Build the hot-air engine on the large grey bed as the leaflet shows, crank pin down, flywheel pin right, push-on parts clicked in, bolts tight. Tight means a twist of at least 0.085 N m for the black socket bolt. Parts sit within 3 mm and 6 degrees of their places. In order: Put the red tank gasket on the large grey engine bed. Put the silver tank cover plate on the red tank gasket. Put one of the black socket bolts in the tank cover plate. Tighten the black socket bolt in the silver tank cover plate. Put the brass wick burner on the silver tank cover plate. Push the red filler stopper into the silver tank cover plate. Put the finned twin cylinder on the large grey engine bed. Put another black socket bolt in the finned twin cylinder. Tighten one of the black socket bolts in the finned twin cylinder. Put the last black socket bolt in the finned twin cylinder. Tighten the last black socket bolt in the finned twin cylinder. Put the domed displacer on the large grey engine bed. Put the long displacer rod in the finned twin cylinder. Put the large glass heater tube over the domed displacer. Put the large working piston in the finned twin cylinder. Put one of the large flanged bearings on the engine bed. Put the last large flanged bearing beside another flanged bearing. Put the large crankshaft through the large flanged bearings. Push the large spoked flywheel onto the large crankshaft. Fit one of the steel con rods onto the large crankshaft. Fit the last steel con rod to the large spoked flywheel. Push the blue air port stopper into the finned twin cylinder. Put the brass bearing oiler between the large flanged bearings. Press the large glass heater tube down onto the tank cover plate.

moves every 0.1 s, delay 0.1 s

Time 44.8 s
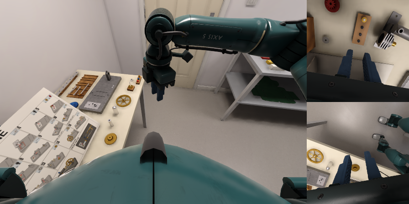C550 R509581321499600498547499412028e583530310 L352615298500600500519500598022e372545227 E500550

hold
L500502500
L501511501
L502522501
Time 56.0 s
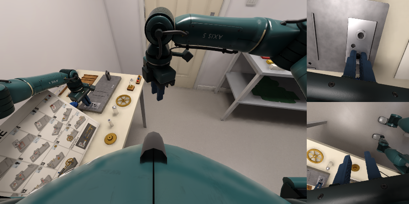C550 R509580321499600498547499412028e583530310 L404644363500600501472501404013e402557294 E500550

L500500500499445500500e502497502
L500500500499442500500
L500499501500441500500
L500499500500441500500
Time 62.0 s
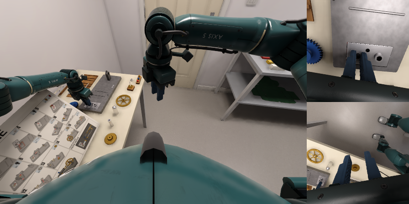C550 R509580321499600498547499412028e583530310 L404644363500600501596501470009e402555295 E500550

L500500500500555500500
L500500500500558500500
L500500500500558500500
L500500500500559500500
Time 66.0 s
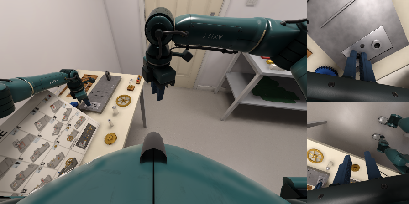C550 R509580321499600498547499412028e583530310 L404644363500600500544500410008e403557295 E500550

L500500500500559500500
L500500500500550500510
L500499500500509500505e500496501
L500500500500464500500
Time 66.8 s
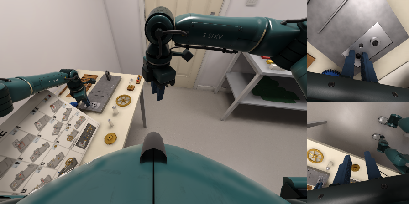C550 R509580321499600498547499412028e583529310 L404643363500600501550501414013e402556295 E500550

L500500500499441500500
L500500499500450500486
L500500499501492500500
L500500500500535500500
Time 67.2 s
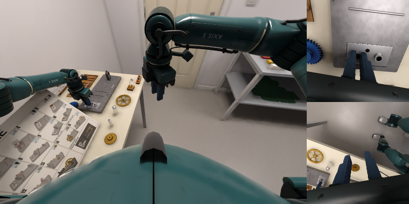C550 R509580321499600498547499412028e583529310 L404643363500600501595500470009e402556295 E500550

L500500500500555500500
L500500500500559500500
L500500500500559500500e501498500
L500500500500558500500
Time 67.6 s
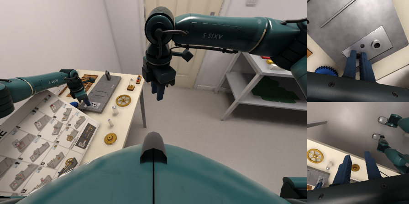C550 R509580321499600498547499412028e583530310 L404644363500600500544500410008e402557295 E500550

L500500500500558500500
L500500500500550500510
L500500500500509500505
L500500500500465500500
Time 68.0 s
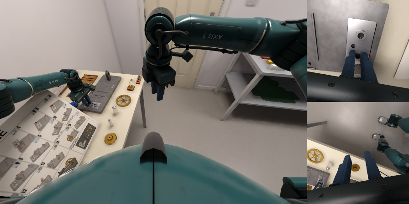C550 R509580321499600498547499412028e583530310 L404644363500600500472500404017e403557295 E500550

L500500500500445500500
L500499500500441500500
L500500500500441500500
L500500500500442500500
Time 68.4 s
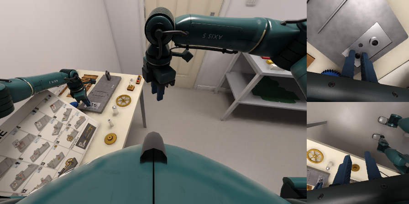C550 R509580321499600498547499412028e583530310 L404644363500600500551500414013e402557295 E500550

L500500500500442500500e501496503
L500500500500450500486
L500500500500491500500
L500500500500536500500
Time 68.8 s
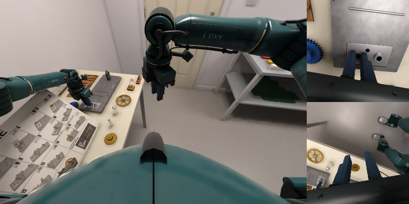C550 R509580321499600498547499412028e583530310 L404644363500600501596500470009e403555295 E500550

L500500500500555500500
L500500500500558500500
L500500500500558500500
L500500500500559500500
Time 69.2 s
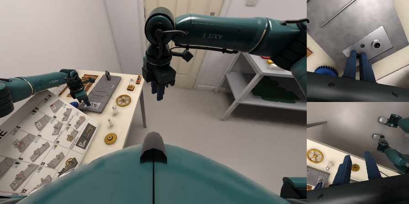C550 R509580321499600498547499412028e583530310 L404644363500600500545500410008e402556295 E500550

L500500500500559500500
L500500500500551500510
L500500500500509500505
L500500500500464500500
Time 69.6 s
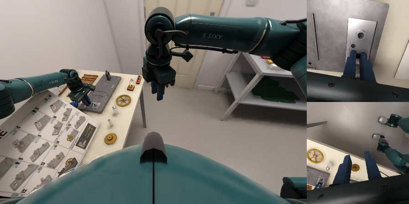C550 R509580321499600498547499412028e583530310 L404644363500600500472500404014e402557294 E500550

L500500500500445500500e501496503
L500500500500442500500
L500499500500441500500
L500500500500441500500
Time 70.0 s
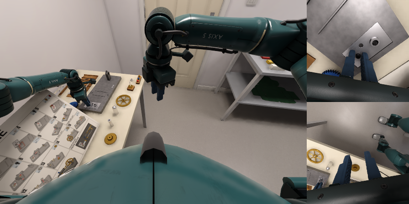C550 R509580321499600498547499412028e583530310 L404644363500600501550501414013e402556295 E500550

L500500500500442500500
L500500500500450500486
L500500500500491500500
L500500500500535500500
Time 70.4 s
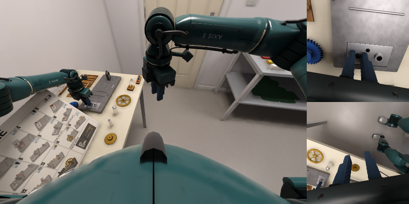C550 R509580321499600498547499412028e583530310 L404644363500600501595500470009e402556295 E500550

L500500500500555500500
L500500500500554500500
L500500500500534500500
hold
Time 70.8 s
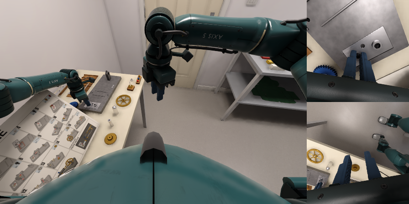C550 R509580321499600498547499412028e583530310 L404644363500600500551500414008e402556295 E500550

hold
L500500500500500500500
hold
L500500500500504500500
L500500500500525500500
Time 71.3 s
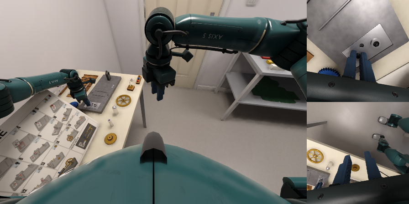C550 R509580321499600498547499412028e583530310 L404644363500600500546501411008e402557295 E500550

L500500500500547500500
L500500500500557500500
L500500500500550500510
L500500500500509500505e501497502
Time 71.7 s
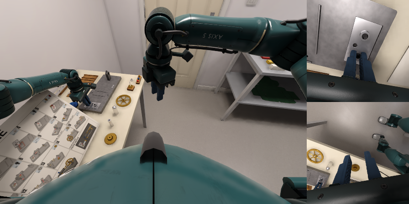C550 R509580321499600498547499412028e583530310 L404644363500600500480500402009e402557294 E500550

L500500500500464500500
L500500501500445500500
L500500500500442500500
L500500499500441500500
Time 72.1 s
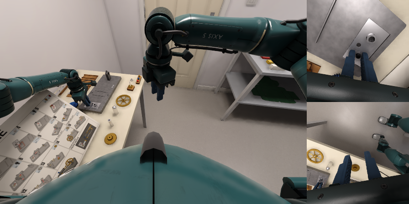C550 R509580321499600498547499412028e583530310 L404644363500600500529500404013e403556295 E500550

L500500500500441500500
L500500500500442499500
L500500500500450500486
L500500500500491500500
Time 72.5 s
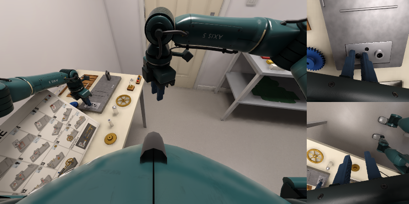C550 R509580321499600498547499412028e583530310 L404644363500600501593500462013e402556295 E500550

L500500500500535500500
L500500500500555500500
L500500500500559500500
L500500500501559500500e500497502
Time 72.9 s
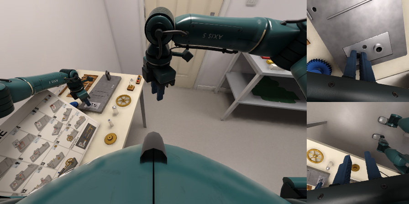C550 R509580321499600498547499412028e583530310 L404644363500600500563500422008e402556295 E500550

L500500500501558500500
L500500500500558500500
L500500500500551500510
L500500500500509500505
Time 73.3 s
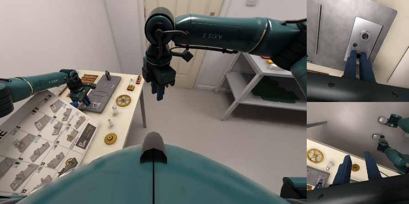C550 R509580321499600498547499412028e583530310 L404644363500600501480501402008e402556295 E500550

L500500500500464500500
L500500500500445500500
L500499500500442500500
L500499500499441500500
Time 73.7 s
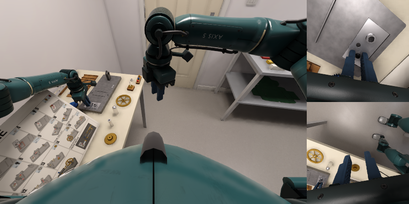C550 R509580321499600498547499412028e583530310 L404644363500600501530501404013e402556295 E500550

L500500500499441500500
L500501500500441500500
L500500500500450500487
L500500500500492500500
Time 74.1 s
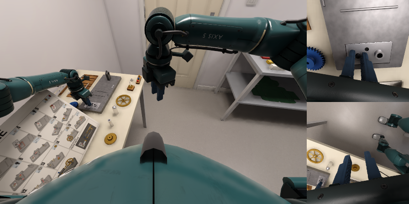C550 R509580321499600498547499412028e583530310 L404644363500600500593500463011e403556295 E500550

L500500500500536500500
L500500500501555500500
L500500500501559500500
L500500500500559500500
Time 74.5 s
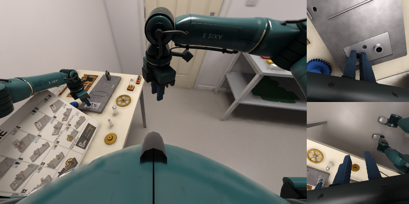C550 R509580321499600498547499412028e583530310 L404644363500600501563501423009e402556295 E500550

L500500500500559500500e501498501
L500500500500559500500
L500500500500550501510
L500500500500508500505
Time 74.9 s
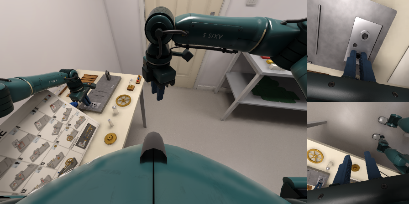C550 R509580321499600498547499412028e583529310 L404643363500600500480500402009e402556295 E500550

L500500500500465500500
L500500500500445500500
L500499500500442500500
L500500500500441500500
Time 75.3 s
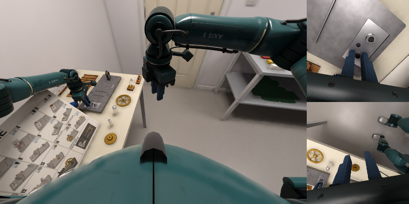C550 R509580321499600498547499412028e583529310 L404643363500600501530501404014e402556295 E500550

L500500500500441500500
L500500500500441500500
L500500500500449500486
L500500500500492500500
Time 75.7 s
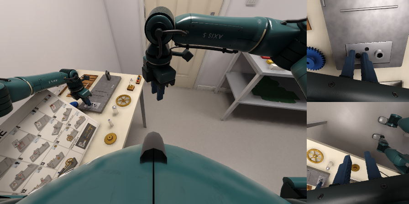C550 R509580321499600498547499412028e583529310 L404643363500600501593501463013e402556295 E500550

L500500500500536500500e501498501
L500500500500555500500
L500500500500558500500
L500500500500559500500
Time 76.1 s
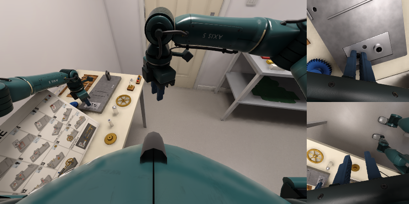C550 R509580321499600498547499412028e583530310 L404644363500600501563501423008e402556295 E500550

L500500500500559500500
L500500500500559500500
L500500500500551500510
L500500500500509500505
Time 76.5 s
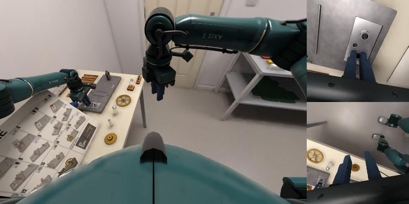C550 R509580321499600498547499412028e583530310 L404644363500600500480500402008e402557295 E500550

L500500500500464500500
L500500500500444500500
L500500500500442500500
L500500500500442500500e501495502
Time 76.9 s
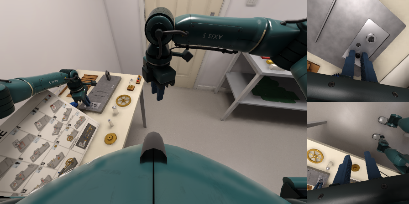C550 R509580321499600498547499412028e583530310 L404644363500600500530500405013e402557294 E500550

L500500500500441500500
L500499501500442500500
L500500500500446500500
L500500500500466500500
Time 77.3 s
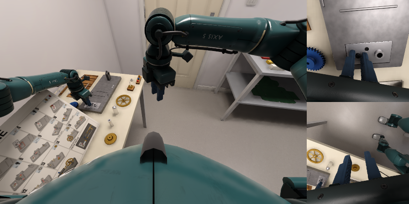C550 R509581321499600498547499412028e583530310 L404644363500600501593500463013e403556295 E500550

L500500500500488500500
L500500500
hold
L500500500500505500487
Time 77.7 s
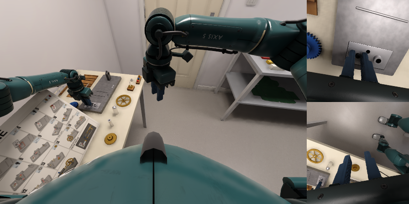C550 R509581321499600498547499412028e583530310 L404644363500600501598500483013e403556295 E500550

L500500500500525500500
L500500500500547500500
L500500500500557500500
L500500500500558500500
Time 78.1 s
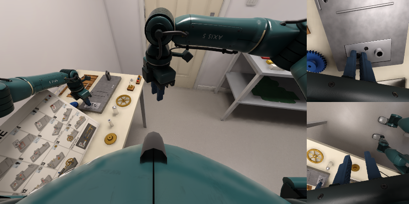C550 R509581321499600498547499412028e583530310 L404644363500600500579500438009e403556295 E500550

L500500500500559500500
L500500500501558500500
L500500500501559500500
L500500500500551500510
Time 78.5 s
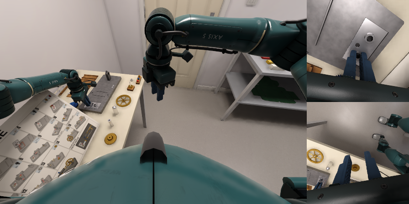C550 R509581321499600498547499412028e583530310 L404644363500600501501501400009e402557294 E500550

L500500500500508500505
L500500500500464500500e500496502
L499500500500445500500
L500500500500442500500
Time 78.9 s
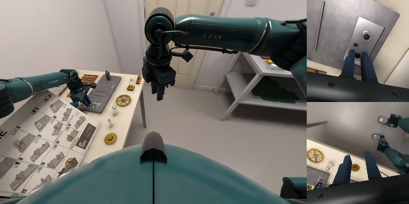C550 R509580321499600498547499412028e583529310 L404644363500600501508501400014e402556295 E500550

L500500500500441500500
L500500500500441500500
L501500500500442500500
L501500500500450500486
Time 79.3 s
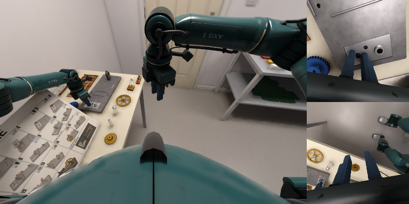C550 R509580321499600498547499412028e583529310 L404643363500600501583501444014e402556295 E500550

L500500500500491500500
L500500500500536500500
L500500500500555500500
L500500500500559500500
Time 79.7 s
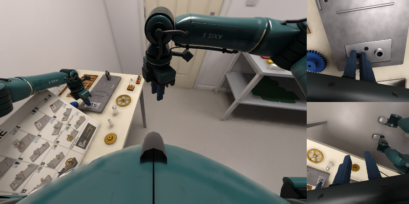C550 R509580321499600498547499412028e583529310 L404643363500600501579501438008e402556295 E500550

L500500500500559500500
L500500500500558500500
L500500500500558500500e501498501
L500500500500551500510
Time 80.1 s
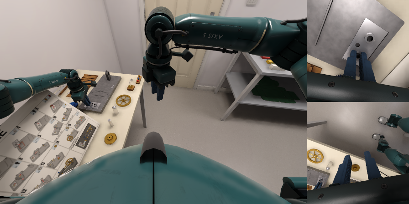C550 R509580321499600498547499412028e583529310 L404643363500600500501500400008e402557294 E500550

L500500500500509500505
L500500500500465500500
L499500500500445500500
L500500500500441500500
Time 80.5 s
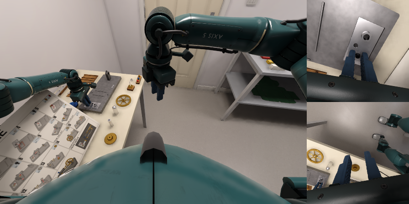C550 R509580321499600498547499412028e583530310 L404644363500600500508500400013e402556295 E500550

L500500500500441500500
L500500500500441500500
L500500500500441500500
L500500500500450500487
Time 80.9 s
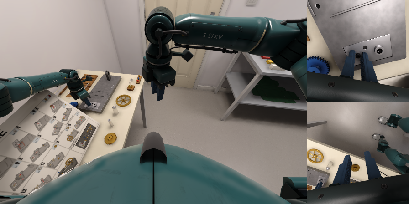C550 R509580321499600498547499412028e583529310 L404644363500600501583501444013e402556295 E500550

L500500500500491500500
L500500500500535500500
L500500500500555500500
L500500500500559500500e501499501
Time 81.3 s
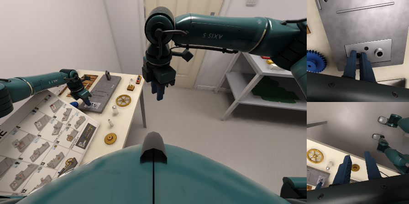C550 R509580321499600498547499412028e583529310 L404644363500600501579501439008e402556295 E500550

L500500500500559500500
L500500500500559500500
L500500500500559500500
L500499500500550500510
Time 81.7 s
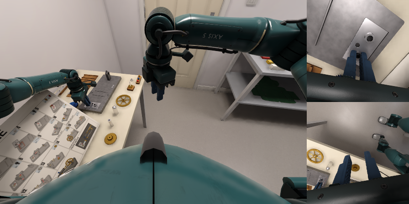C550 R509580321499600498547499412028e583530310 L404644363500600500501500400008e402557295 E500550

L500499500500509500505
L500500500500465500500
L500500500500445500500
L500500500500441500500
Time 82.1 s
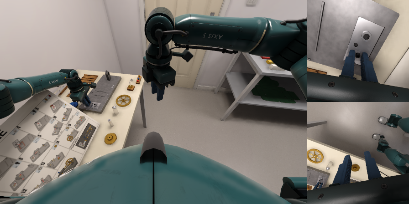C550 R509580321499600498547499412028e583530310 L404644363500600500508500400013e402557295 E500550

L500500500500441500500
L500500500500442500500e501496502
L500500500500441500500
L500500500500450500486
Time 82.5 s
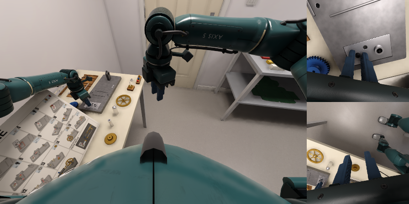C550 R509580321499600498547499412028e583530310 L404644363500600501583500444013e402556295 E500550

L500501500500491500500
L500500500500536500500
L500500500500555500500
L500500500500558500500
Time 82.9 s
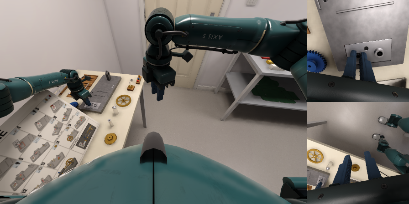C550 R509581321499600498547499412028e583530310 L404644363500600501578500438008e402556295 E500550

L500500500500558500500
L500500500500559500500
L500500500501558500500
L500500500501555500500
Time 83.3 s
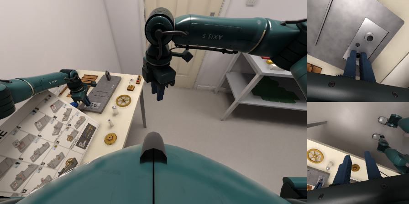C550 R509580321499600498547499412028e583530310 L404644363500600500501500400008e402557294 E500550

L500500500500534500500
hold
hold
L500500500500500500500
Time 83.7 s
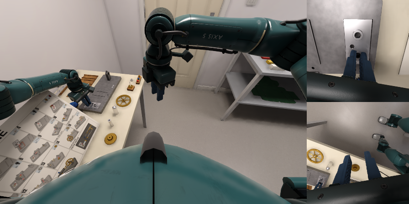C550 R509580321499600498547499412028e583530310 L404644363500600500461500408008e402558294 E500550

L500500500500496500510
L500500500500475500505e500496501
L500500500500453500500
L500499500500443500500
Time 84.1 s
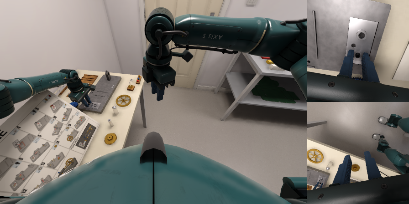C550 R509580321499600498547499412028e583530310 L404644363500600501486501401014e402557294 E500550

L500499500500441500500
L500500500500442500500
L500500500499442500500
L500500500499441499500
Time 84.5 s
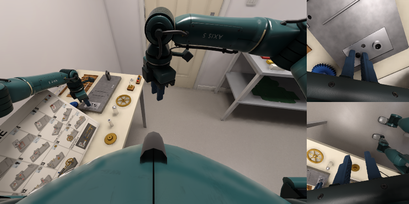C550 R509580321499600498547499412028e583530310 L404644363500600501568501427013e402556295 E500550

L500500500500449500486
L500500500500487500500
L500500500501527500500
L500500500501544500500
